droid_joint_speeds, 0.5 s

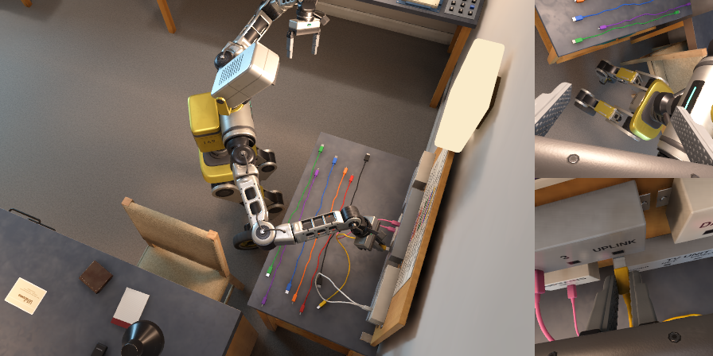R joints 81 86 -74 90 67 -68 39, 480 -583 226, 51 -31 -80, -53 -85 0, 14. L joints 106 43 -55 94 136 -107 14, 337 130 464, -20 -53 -82, -84 -34 43, 110. Torso joints 386. Base. Camera 133 -1011 1823, 0 43 -90, 98 -15 -8

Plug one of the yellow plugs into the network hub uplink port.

[0.00, -0.03, 0.00, -0.05, 0.00, 0.01, -0.02, 1.00, 0.00, 0.00, 0.00, 0.00, 0.00, 0.00, 0.00, 0.00, 0.000, 0.000, 0.000, 0.000]
